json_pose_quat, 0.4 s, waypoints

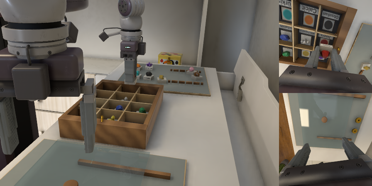R 341 -480 172, 0 0 -100, 96 27 0, 94. L 320 47 97, 0 1 -100, -4 100 1, 35. Base. Camera 519 -747 361, -19 91 -37, 98 22 2
{"right": {"position": [0.341, -0.480, 0.172], "rotation": [0.002, 0.604, 0.797, 0.001], "gripper": 0.094}, "left": {"position": [0.320, 0.047, 0.097], "rotation": [0.001, -0.022, 1.000, 0.003], "gripper": 0.035}, "base": [0.000, 0.000, 0.000]}

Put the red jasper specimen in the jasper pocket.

{"right": {"position": [0.341, -0.479, 0.172], "rotation": [0.000, 0.598, 0.801, 0.001]}, "left": {"position": [0.319, 0.041, 0.085], "rotation": [-0.001, 0.000, 1.000, -0.002], "gripper": 0.025}}
